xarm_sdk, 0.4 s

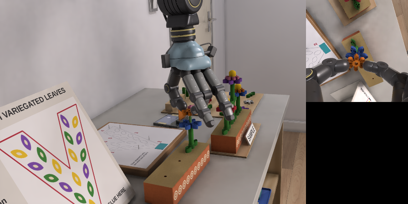R 497 576 151, -5 3 -100, -87 49 6, 26, tips 0 -27 159, 30 109 168, 0 22 160, -30 111 168. Camera 167 1375 442, 46 -84 -29, -89 -46 -7
arm.set_servo_cartesian([497.3, 576.4, 150.5, 176.6, -0.2, -119.6])
arm.set_gripper_position(144)
arm.move_thumb(0.0, -27.3, 158.5)
arm.move_index(30.3, 109.5, 168.3)
arm.move_middle(0.0, 21.7, 160.3)
arm.move_ring(-30.3, 111.2, 168.0)

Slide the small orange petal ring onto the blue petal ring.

arm.set_servo_cartesian([494.2, 576.3, 148.6, 176.5, -0.3, -119.6])
arm.set_gripper_position(60)
arm.move_thumb(0.0, -24.3, 157.4)
arm.move_index(30.3, 109.9, 167.9)
arm.move_middle(0.0, 17.7, 158.3)
arm.move_ring(-30.3, 115.7, 164.3)
